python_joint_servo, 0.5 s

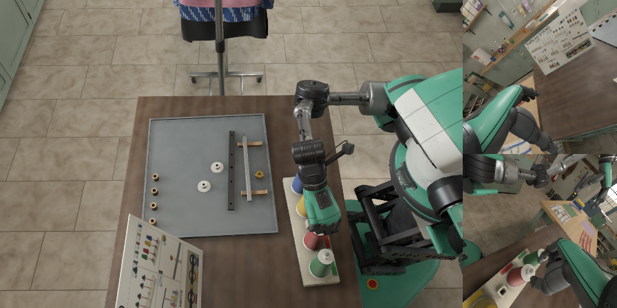R joints 110 10 -63 82 109 -85 -27, 446 122 168, 1 1 -100, -24 97 0, 18, tips 15 24 125, 16 70 125, 6 43 74, -10 40 66, -21 39 59. L joints 111 79 -34 87 82 -115 3, 416 502 295, 0 0 -100, -100 0 0, 96, tips 15 12 123, 21 -106 124, 4 -106 125, -13 -107 122, -28 -104 102. Torso joints 144. Base. Camera 730 469 1109, -9 -53 -84, -98 18 -1
right.servo_j([1.921, 0.173, -1.099, 1.435, 1.897, -1.484, -0.468])
right.gripper.move(0.018)
right.move_thumb(0.015, 0.024, 0.125)
right.move_index(0.016, 0.070, 0.125)
right.move_middle(0.006, 0.043, 0.074)
right.move_ring(-0.010, 0.040, 0.066)
right.move_little(-0.021, 0.039, 0.059)
left.servo_j([1.939, 1.379, -0.591, 1.516, 1.433, -2.008, 0.053])
left.gripper.move(0.096)
left.move_thumb(0.015, 0.012, 0.123)
left.move_index(0.021, -0.106, 0.124)
left.move_middle(0.004, -0.106, 0.125)
left.move_ring(-0.013, -0.107, 0.122)
left.move_little(-0.028, -0.104, 0.102)
torso.move(0.144)
base.move(0.000, 0.000, 0.000)

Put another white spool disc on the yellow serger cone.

right.servo_j([1.952, 0.279, -1.080, 1.362, 1.842, -1.505, -0.397])
right.gripper.move(0.017)
right.move_index(0.015, 0.069, 0.126)
right.move_middle(0.006, 0.044, 0.074)
left.servo_j([1.941, 1.378, -0.590, 1.514, 1.432, -2.010, 0.052])
